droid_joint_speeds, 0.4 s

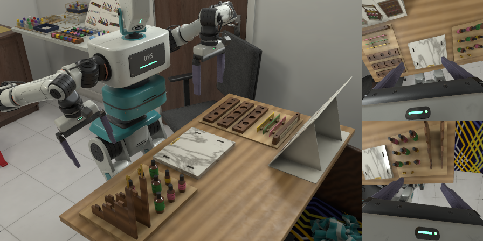R joints 69 95 -49 107 -69 103 -152, 335 -442 215, 5 23 -97, -17 -96 -24, 128. L joints 120 14 -92 80 118 -101 68, 440 32 308, 0 0 -100, 0 -100 0, 128. Torso joints 344. Base. Camera 1242 -1005 922, -58 64 -51, 75 66 -3

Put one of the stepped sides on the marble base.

[0.03, -0.29, 0.02, -0.02, -0.16, 0.15, -0.03, 0.00, -0.01, 0.00, 0.00, 0.01, -0.01, 0.01, 0.01, 0.00, 0.006, 0.000, 0.000, 0.000]
